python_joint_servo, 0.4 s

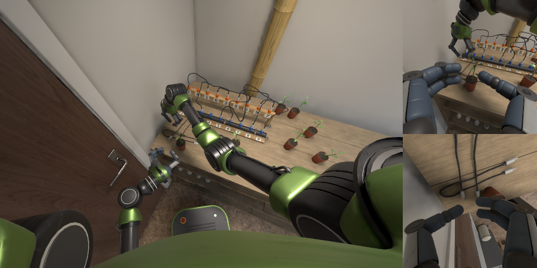R joints -25 37 64 20 -76 159, 618 86 984, -23 -1 -97, -63 -76 15, 20, tips 0 -19 129, 12 18 131, -12 18 131. L joints 4 -39 130 81 -60 12, 410 105 1077, 95 -26 -17, -26 -96 0, 27, tips 0 22 129, 12 -22 130, -12 -22 131. Torso joints 720. Base. Camera 101 -8 1709, 50 -7 -86, -13 -99 0
right.servo_j([-0.439, 0.644, 1.121, 0.355, -1.321, 2.768])
right.gripper.move(0.020)
right.move_thumb(0.000, -0.019, 0.129)
right.move_index(0.012, 0.018, 0.131)
right.move_middle(-0.012, 0.018, 0.131)
left.servo_j([0.071, -0.687, 2.276, 1.407, -1.049, 0.208])
left.gripper.move(0.027)
left.move_thumb(0.000, 0.022, 0.129)
left.move_index(0.012, -0.022, 0.130)
left.move_middle(-0.012, -0.022, 0.131)
torso.move(0.720)
base.move(0.000, 0.000, 0.000)

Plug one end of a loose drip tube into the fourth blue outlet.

right.servo_j([-0.508, 0.562, 1.067, 0.325, -1.099, 2.736])
left.servo_j([0.118, -0.681, 2.274, 1.409, -1.096, 0.205])
left.move_thumb(0.000, 0.022, 0.130)
left.move_middle(-0.012, -0.021, 0.131)
